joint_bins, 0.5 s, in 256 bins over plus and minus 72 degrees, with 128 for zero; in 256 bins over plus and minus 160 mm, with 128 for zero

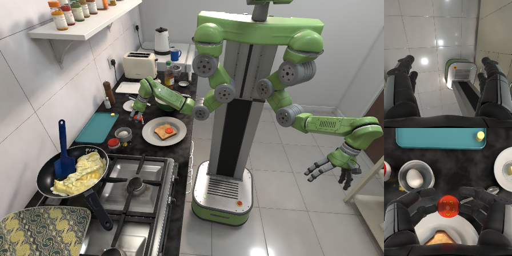R joints 89 -38 65 90 145 110 -133, 91 -603 92, 1 -45 -89, -99 -15 6, 41, tips 18 -29 130, 18 29 131, -18 29 131, -18 -28 130. L joints 41 -39 91 69 124 162 170, 379 372 151, 19 -16 -97, 7 -98 17, 126, tips 18 74 147, 18 -74 147, -18 -74 147, -18 74 147. Torso joints 668. Base. Camera 992 -84 848, -75 -14 -65, -20 98 2

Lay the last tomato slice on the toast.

126 106 138 131 114 153 114 84 128 128 128 128 128 128 128 128 128 128 128 128 128 128 128 128 128 128 128 255 128 128 128 128 128 128 128 128 128 128 128 128 128 128 128 128
